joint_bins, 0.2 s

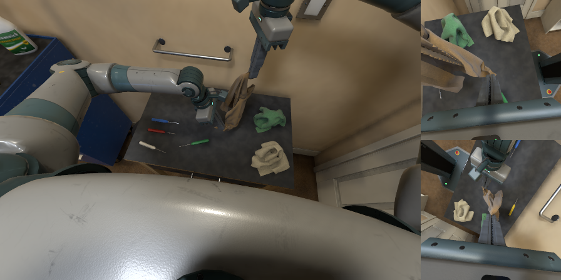R joints 94 25 -81 111 98 -99 -23, 523 -63 1117, -1 0 -100, 94 34 0, 2. L joints 64 35 -86 124 66 -68 -3, 449 13 885, 0 -42 -91, -100 2 -1, 2. Torso joints 769. Base. Camera 116 9 1471, 41 6 -91, 15 -99 0

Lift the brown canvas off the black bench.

129 129 129 123 128 127 122 7 133 125 127 123 133 129 125 7 128 128 128 128
